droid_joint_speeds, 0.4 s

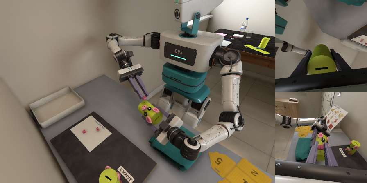R joints 93 50 -90 115 -68 30 -21, 468 19 272, 23 86 -45, 97 -26 0, 21. L joints 42 27 -27 73 -59 92 137, 476 66 192, -25 -96 -14, 83 -14 -55, 69. Torso joints 322. Base. Camera 848 382 715, -54 -57 -62, -70 71 -5

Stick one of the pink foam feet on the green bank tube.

[-0.11, -0.01, 0.05, -0.07, 0.11, 0.04, -0.15, 0.85, 0.00, 0.00, 0.00, 0.00, 0.00, 0.00, 0.00, 0.49, 0.000, 0.000, 0.000, 0.000]
